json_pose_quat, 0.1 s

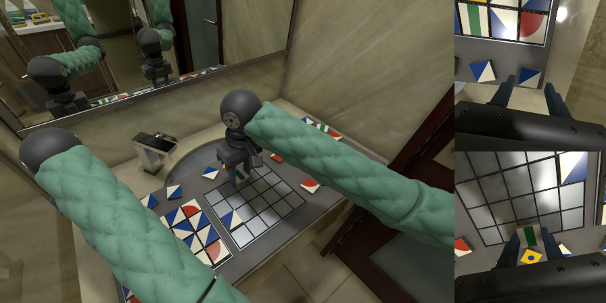R 614 18 59, 0 0 -100, -2 100 0, 39. L 696 357 57, 0 0 -100, 10 100 0, 54. Camera 316 235 510, 61 -37 -70, -54 -84 -3
{"right": {"position": [0.614, 0.018, 0.059], "rotation": [0.001, 0.008, -1.000, 0.001], "gripper": 0.039}, "left": {"position": [0.696, 0.357, 0.057], "rotation": [0.001, -0.049, -0.999, -0.001], "gripper": 0.054}}

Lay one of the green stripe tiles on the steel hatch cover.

{"right": {"position": [0.613, 0.017, 0.051], "gripper": 0.035}}
